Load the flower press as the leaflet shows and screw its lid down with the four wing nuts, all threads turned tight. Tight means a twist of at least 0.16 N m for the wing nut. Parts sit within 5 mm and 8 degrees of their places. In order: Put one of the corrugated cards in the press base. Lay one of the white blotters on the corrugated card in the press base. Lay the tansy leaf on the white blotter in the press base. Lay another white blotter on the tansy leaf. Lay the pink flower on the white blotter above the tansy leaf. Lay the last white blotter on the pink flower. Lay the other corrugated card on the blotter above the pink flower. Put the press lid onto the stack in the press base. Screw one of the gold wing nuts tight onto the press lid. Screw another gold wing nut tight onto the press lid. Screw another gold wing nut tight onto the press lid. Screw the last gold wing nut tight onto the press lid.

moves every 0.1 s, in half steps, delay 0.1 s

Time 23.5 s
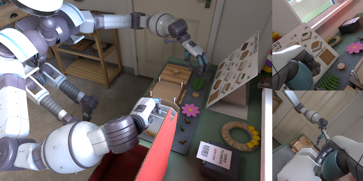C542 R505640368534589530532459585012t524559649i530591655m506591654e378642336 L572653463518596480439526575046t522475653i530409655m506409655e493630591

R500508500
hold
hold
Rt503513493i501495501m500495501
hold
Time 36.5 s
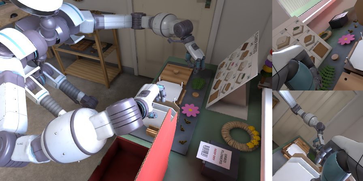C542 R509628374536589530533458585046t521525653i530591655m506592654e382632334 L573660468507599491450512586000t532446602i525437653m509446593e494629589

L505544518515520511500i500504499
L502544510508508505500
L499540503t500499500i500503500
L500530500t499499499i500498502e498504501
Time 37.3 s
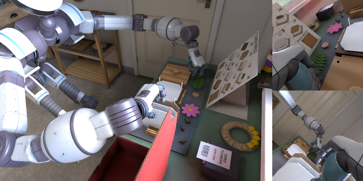C542 R509628374536589530533458585046t521525653i530591655m506592654e382632334 L573671472500600499460500592000t529446600i526440654m509446593e496631584

hold
hold
hold
hold
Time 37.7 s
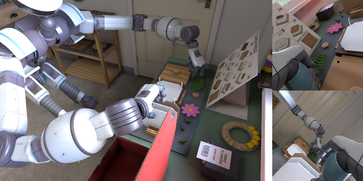C542 R509628374536589530533458585046t521525653i530591655m506592654e382632334 L573671472499600499460500592000t529446600i526441653m509446593e496631584

L502506495
L505506490
L506506487
R502502499 L507504484i499496501
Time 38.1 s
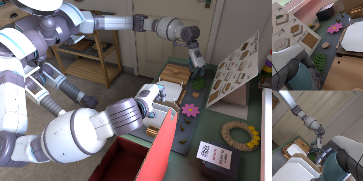C542 R509628374536589530533458585046t521525653i530591655m506592654e382632334 L574672471499600500460500592000t529446600i527444652m509446593e496631583

L507504484
L506504483i499494502
L507504484
L506504483
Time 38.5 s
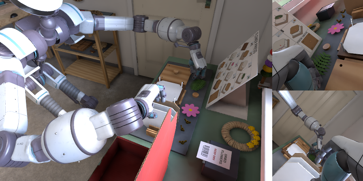C542 R509628374536589530533458585046t521525653i530591655m506592654e382632335 L575672468499600500460500592000t529446600i527444652m509446593e497631580

L507504484
L507504484i499494502
Li499493502
L502502495
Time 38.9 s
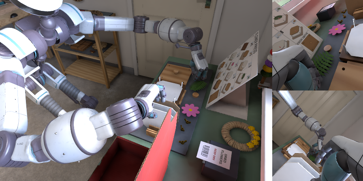C542 R509628374536589530533458585046t521525653i530591655m506592654e382632335 L576672465499600500460500592000t529446600i527444652m509446593e498631577

L500490500i498492502
L497474503i498491503
L494448507i499499501
L490432508i500499501
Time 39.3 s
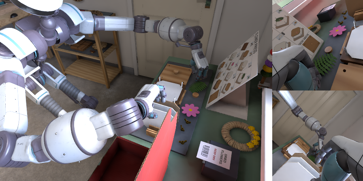C542 R509628374536589530533458585046t521525653i530591655m506592654e382632335 L576669465499600500460500592000t529446600i525435655m509446593e499631577

L488434507i500503500e502470512
L487450505i501504499
L493474505
hold
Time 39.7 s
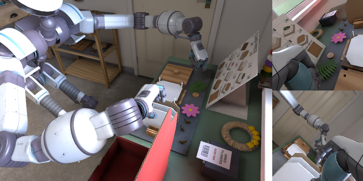C542 R509628374536589530533458585046t521525653i530591655m506592654e382632334 L573657467500600500460500592000t529446600i526438654m509446593e499626579

hold
hold
hold
L495500493500490500500
L492500486500478500500
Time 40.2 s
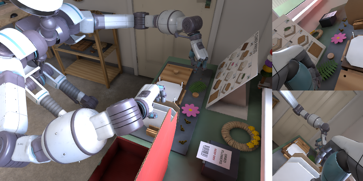C542 R509628374536589530533458585046t521525653i530591655m506592654e382632334 L573656467499600500460500592000t529446600i526439654m509446593e499625579

L486502475500464500500
L481502469500450500500
L477504462502442499500
L478502459501438497500
